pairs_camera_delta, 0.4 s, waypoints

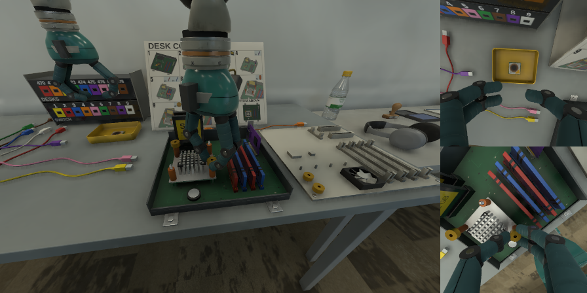R -17 20 269, 0 83 55, 83 31 -46, 8, tips 0 -13 145, 12 12 146, -12 13 146. L -337 -130 402, -3 79 61, 98 -10 17, 33, tips 0 26 130, 12 -24 131, -12 -25 131. Base. Head -8 33. Camera 235, 0 -84 -54

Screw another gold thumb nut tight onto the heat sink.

R: position x=+2 y=+0 z=+1 rotation rx=+0.0 ry=+41.3 rz=+27.2 grip=-8 thumb thumb_x=+0 thumb_y=+11 thumb_z=-5 index index_x=+0 index_y=-9 index_z=-3 middle middle_x=+0 middle_y=-10 middle_z=-3 | L: position x=+0 y=+0 z=+0 rotation rx=-0.1 ry=-0.1 rz=+0.0 grip=-1 thumb thumb_x=+0 thumb_y=+0 thumb_z=+0 index index_x=+0 index_y=+0 index_z=+0 middle middle_x=+0 middle_y=+0 middle_z=+0 | base forward=+0 left=+0 turn_left=+0.0
